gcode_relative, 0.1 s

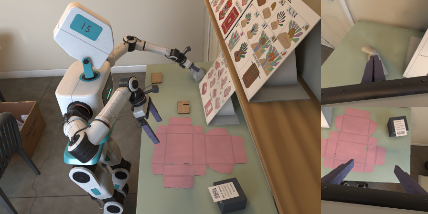R 409 -236 299, 37 0 -93, 0 -100 0, 128. L 609 641 69, 60 39 -70, 55 -84 0, 2. Base. Camera 540 -1167 1171, -9 78 -62, 100 7 -6

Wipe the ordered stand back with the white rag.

T2 G91 G1 X-6.5 Y-0.4 Z17.9 A0.0 B0.0 C0.0 S5.6
